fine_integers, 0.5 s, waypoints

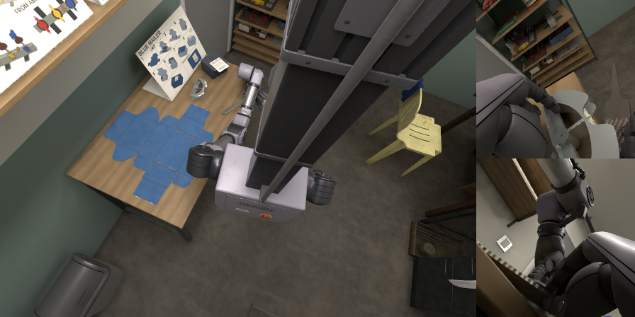R 646 80 838, 61 79 -6, -1 9 100, 0, tips 15 39 124, 21 53 125, 5 54 125, -11 54 121, -29 50 109. L 705 135 856, 1 0 -100, -100 5 -1, 51, tips 16 -2 126, 25 -92 127, 5 -44 73, -11 -40 65, -27 -38 58. Base. Camera -300 98 1940, 43 -1 -90, 20 -97 10
64602,8017,83807,5801,19082,17498,0,1525,3903,12357,2096,5320,12511,500,5358,12483,-1139,5408,12136,-2860,4961,10944,70474,13549,85591,-21623,22693,-201,5077,1554,-186,12604,2456,-9175,12668,500,-4351,7273,-1136,-4047,6517,-2716,-3808,5837,0,0,0

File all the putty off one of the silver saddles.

64764,7575,83857,5807,19069,17533,0,2176,7474,10376,1895,3111,11413,500,4417,11972,-1136,5058,11990,-2880,4997,10944,70234,13897,84993,-19834,24188,-278,6052,1506,429,12464,2478,-9676,12635,500,-4352,7283,-1138,-4046,6527,-2718,-3807,5846,2,15,-3
